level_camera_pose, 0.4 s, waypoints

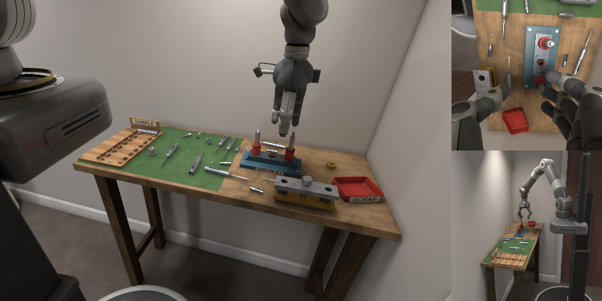R 176 258 601, 0 100 0, 28 0 96, 55, tips 0 -40 175, 30 39 178, 0 39 178, -30 38 178. Base. Camera 1254, 1 51 86, 100 -2 0
R544564400500600500528500596055t500500500i500500500m500500500r500500500 B500500500

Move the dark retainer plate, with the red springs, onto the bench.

R541584411500600500528500596055r500501500
